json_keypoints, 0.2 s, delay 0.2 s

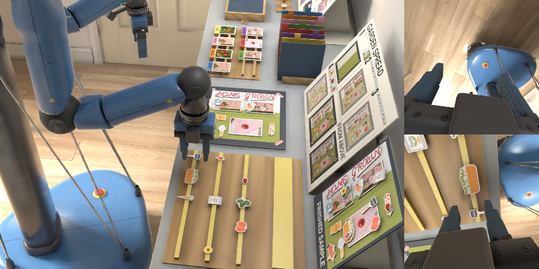R 363 -268 52, 1 1 -100, -94 35 0, 43. L 301 290 38, 0 0 -100, 0 -100 0, 94. Base. Camera 168 -1175 953, 17 72 -67, 97 -23 0
{"right": {"points": [362.2, -269.3, 171.9, 392.5, -279.3, 52.0, 333.3, -257.0, 51.9]}, "left": {"points": [300.7, 290.2, 158.1, 300.7, 233.1, 38.1, 300.7, 347.1, 38.0]}, "base": [0.0, 0.0, 0.000]}

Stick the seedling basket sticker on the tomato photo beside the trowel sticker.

{"right": {"points": [343.6, -306.1, 164.4, 373.6, -316.9, 44.5, 314.2, -295.1, 44.3]}, "left": {"points": [300.8, 290.1, 158.0, 300.8, 233.1, 38.0, 300.8, 347.1, 38.0]}, "base": [0.0, -0.1, 0.000]}
